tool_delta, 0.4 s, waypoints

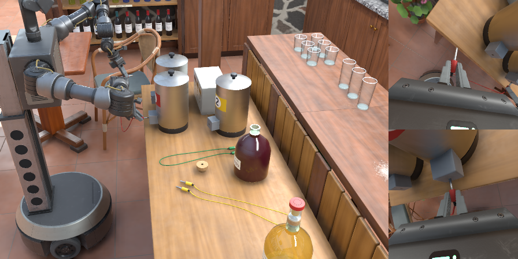R -280 1112 1762, 46 81 37, 14 34 -93, 13. L -398 1040 2106, 40 91 1, 52 -22 -82, 14. Base. Camera 1180, 0 56 83, 100 0 0

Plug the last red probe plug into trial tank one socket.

R503500501500500500487 L500500500500500500486 B500500500
